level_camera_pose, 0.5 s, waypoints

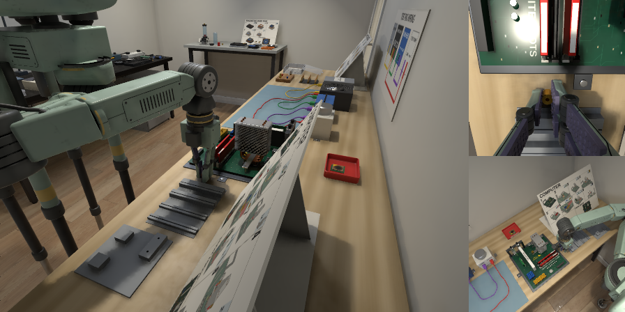R -80 387 569, 0 100 0, 93 0 -38, 11. Base. Camera 410, 0 51 86, 100 -1 0
R480597392500600500593500462011 B500500500

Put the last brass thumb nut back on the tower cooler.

R481587392500600500594500466007
